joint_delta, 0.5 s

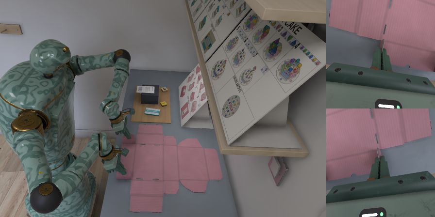R joints 96 64 -94 138 84 -95 106, 461 -242 61, 43 0 -90, 0 -100 0, 2. L joints 120 5 -114 114 96 -84 138, 461 -16 60, 41 -1 -91, 0 -100 1, 2. Torso joints 222. Base. Camera 584 -935 993, 4 78 -62, 100 0 6

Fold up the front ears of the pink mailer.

R523488504464592486468498 L494513517469567508428498 B500500500
